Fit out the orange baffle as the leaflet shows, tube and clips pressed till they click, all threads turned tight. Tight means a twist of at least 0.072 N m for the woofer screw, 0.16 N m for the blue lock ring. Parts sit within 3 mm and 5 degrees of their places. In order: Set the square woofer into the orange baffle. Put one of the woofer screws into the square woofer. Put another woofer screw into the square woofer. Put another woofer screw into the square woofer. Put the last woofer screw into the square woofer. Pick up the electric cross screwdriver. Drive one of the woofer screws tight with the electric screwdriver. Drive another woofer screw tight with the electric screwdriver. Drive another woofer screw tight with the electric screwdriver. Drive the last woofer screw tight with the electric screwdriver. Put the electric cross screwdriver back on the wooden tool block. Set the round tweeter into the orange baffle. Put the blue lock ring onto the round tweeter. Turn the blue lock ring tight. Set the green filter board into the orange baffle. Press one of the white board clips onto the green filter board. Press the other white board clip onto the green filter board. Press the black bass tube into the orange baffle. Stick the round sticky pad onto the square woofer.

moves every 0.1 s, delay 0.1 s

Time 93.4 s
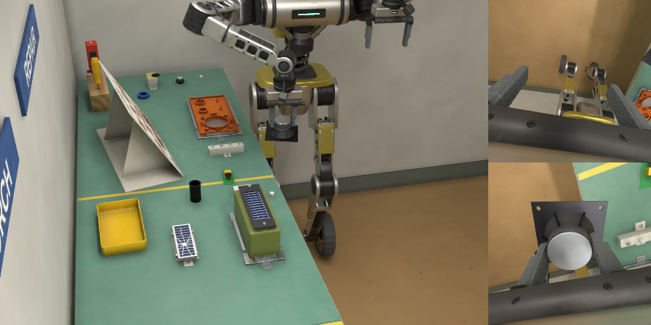C532 R534734672500600500401500489056e471653690 L614676694500600500401500487110e670632741

B500500435
B500500429
B500500425
B500500424
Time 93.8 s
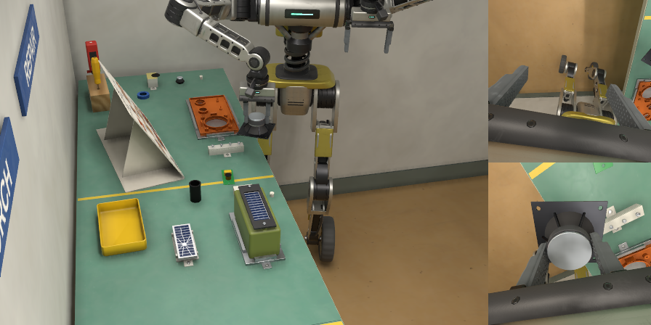C532 R513735679500600500400500509056e456653708 L596676683500600500400500508110e661632719

B500500425
B500500428
B500500432
B500500438
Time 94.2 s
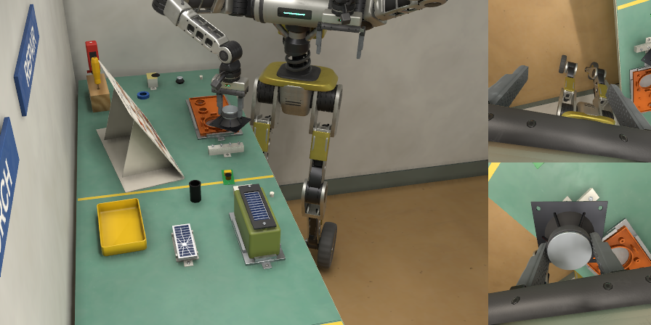C532 R492735691500600500405500532056e443653733 L574676677500600500405500530110e645632697

B500500446
B500500456
L501500500 B500500467
B500500479
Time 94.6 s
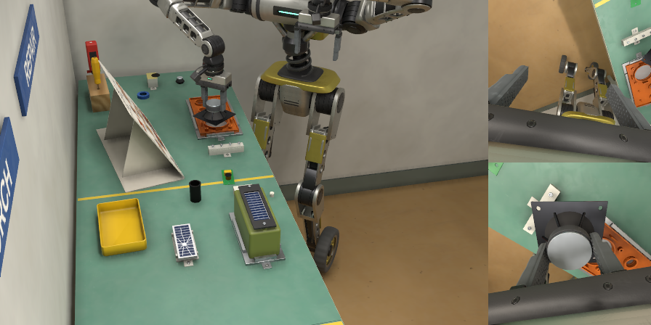C532 R480735702500600500411500546056e437653753 L558676675500600500410500544110e630632683

R501498499 B500500490
L502500500
hold
hold
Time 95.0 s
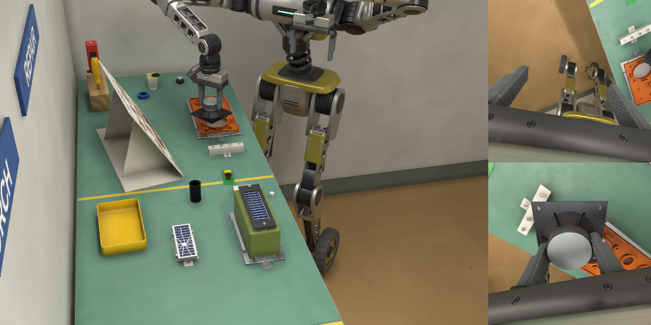C532 R478734704500600500413500548056e437653757 L556676675500600500412500547110e627632680

hold
R501503509500507500500
R503507518500514500500
R504513530500523500500
